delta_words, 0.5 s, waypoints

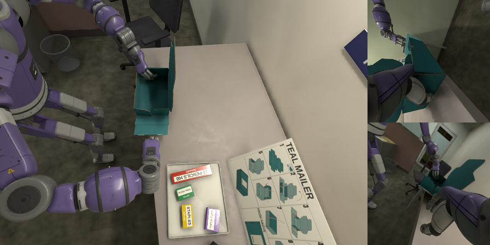R -77 753 203, -1 99 17, -5 -17 98, 39, tips 15 20 125, 21 74 125, 4 74 125, -13 75 122. L -106 790 648, 62 77 11, -12 -5 99, 6, tips 15 -41 123, 21 -61 124, 4 -63 124, -12 -64 121. Base. Camera 810, 8 91 41, 100 -9 0

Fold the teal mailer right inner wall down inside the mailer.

R left 3 up 41 away 62 ccw 1 open 1t500500500i500500500m500501500r500500500 L left 1 down 6 away 1 tipaway 1 tipright 1 close 6t501492497i500502500m500500499r501501500 B500500500
